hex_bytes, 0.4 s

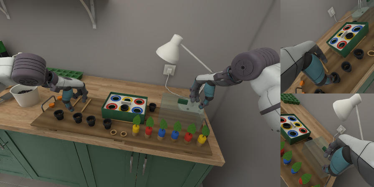R 284 343 467, -1 100 -1, -21 1 98, 25, tips 21 35 153, 34 81 154, 9 81 154. L -265 427 504, 1 100 5, -45 5 -89, 31, tips 22 -22 153, 22 -94 154, 9 -54 92. Base. Camera 1488, 4 56 82, 100 -8 0

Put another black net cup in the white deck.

800800800800800800CA28008008008008008008008008006B98EE8067E8828684BBD800800800800800800800800800800800800
